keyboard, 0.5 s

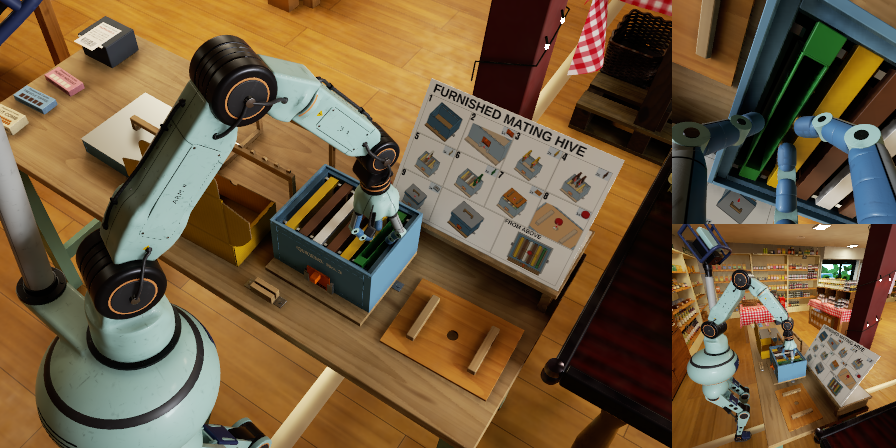R 92 1137 894, 9 100 0, -77 6 64, 27, tips 0 -29 145, 17 9 143, -13 11 145. Base. Camera 1284, 0 78 63, 100 0 0

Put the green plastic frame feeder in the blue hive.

> r5 z37 thumb 0 -7 1 index 9 7 3 middle 1 -3 2
